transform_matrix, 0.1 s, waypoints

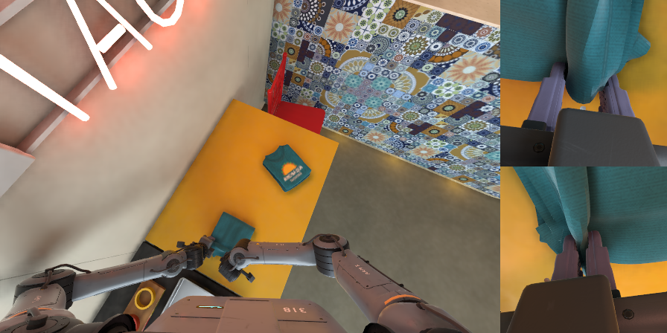R 85 63 821, 5 -2 -100, 91 -42 5, 11. L 137 192 817, 15 -7 -99, -89 41 -17, 37. Base. Camera 212 2 1766, 31 1 -95, 3 -100 0
right matrix: 0.417 0.908 0.047 0.085 0.909 -0.416 -0.019 0.063 0.003 0.051 -0.999 0.821; gripper: 0.011
left matrix: -0.420 -0.895 0.152 0.137 -0.907 0.414 -0.072 0.192 0.002 -0.169 -0.986 0.817; gripper: 0.037
base: 0.000 0.000 0.000

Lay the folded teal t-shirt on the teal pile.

right matrix: 0.417 0.908 0.042 0.085 0.909 -0.417 -0.021 0.061 -0.002 0.047 -0.999 0.818; gripper: 0.008
left matrix: -0.420 -0.891 0.170 0.138 -0.908 0.412 -0.081 0.192 0.002 -0.189 -0.982 0.816; gripper: 0.033
